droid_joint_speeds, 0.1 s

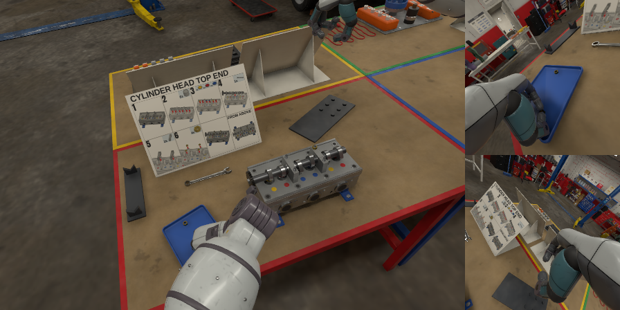R joints 151 51 -87 92 89 -82 31, 797 -257 363, -1 0 -100, 98 20 -1, 13, tips 24 35 134, 26 82 135, 9 55 92. L joints 128 66 -98 131 55 -102 115, 626 334 3, 0 -1 -100, -60 -80 0, 0, tips 24 -43 133, 27 -71 135, 8 -55 92. Torso joints 324. Base. Camera 303 428 752, 58 -35 -73, -59 -80 -9

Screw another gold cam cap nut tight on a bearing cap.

[0.00, 0.00, 0.00, 0.00, 0.00, 0.00, 0.00, 0.89, 0.000, 0.000, 0.000, 0.000, 0.000, 0.000, 0.000, 0.000, 0.000, 0.03, 0.01, 0.03, 0.00, 0.04, -0.03, -0.02, 1.00, 0.000, 0.000, 0.000, -0.001, 0.012, 0.005, -0.004, -0.005, -0.009, 0.000, 0.000, 0.000, 0.00]
